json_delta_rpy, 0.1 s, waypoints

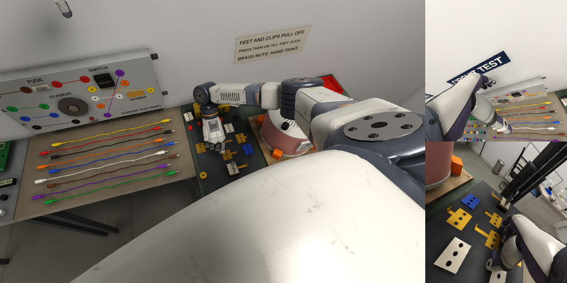R 428 -281 788, 0 0 -100, -95 32 0, 26, tips 16 19 106, 16 75 107, 6 44 74, -10 40 66, -22 40 60. L 624 -35 1322, 0 0 -100, -100 0 0, 96, tips 15 12 123, 21 -106 124, 4 -106 125, -13 -107 122, -28 -104 102. Base. Head -34 60. Camera 105 -37 1521, 41 -28 -87, -56 -83 0

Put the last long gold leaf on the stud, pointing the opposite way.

{"right": {"position": {"x": 0.3, "y": -1.1, "z": -2.3}, "rotation": {"roll": 0.1, "pitch": 0.1, "yaw": 0.1}, "grip": 0.28, "thumb": {"thumb_x": -0.4, "thumb_y": 0.5, "thumb_z": 0.1}, "index": {"index_x": -0.1, "index_y": 0.2, "index_z": 0.4}, "middle": {"middle_x": 0.0, "middle_y": -0.7, "middle_z": 0.5}, "ring": {"ring_x": 0.0, "ring_y": -0.1, "ring_z": 0.0}, "little": {"little_x": 0.5, "little_y": 0.1, "little_z": -1.4}}, "left": {"position": {"x": 0.1, "y": 0.0, "z": 0.0}}, "base": {"forward": -0.1, "left": -0.1, "turn_left": 0.0}, "head": {"pan": -0.1, "tilt": -0.1}}
